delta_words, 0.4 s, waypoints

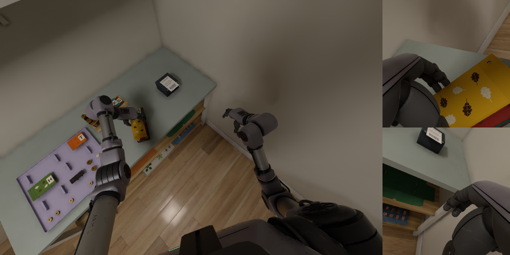R 213 638 271, 0 100 0, -44 0 90, 88, tips 15 -4 125, 25 98 125, 5 99 125, -11 40 66, -27 37 59. L -328 708 305, 0 100 0, -94 0 -34, 70, tips 15 -4 124, 24 -90 125, 5 -90 125, -12 -43 56, -28 -40 51. Base. Head -17 69. Camera 784, 0 93 36, 100 0 0

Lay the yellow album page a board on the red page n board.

R right 0 open 1t500500500i500499500m500500500r500500500l500500500 L left 1 down 2 away 2 close 15t501485500i500507500m500507499r500500500l500500500 E501500
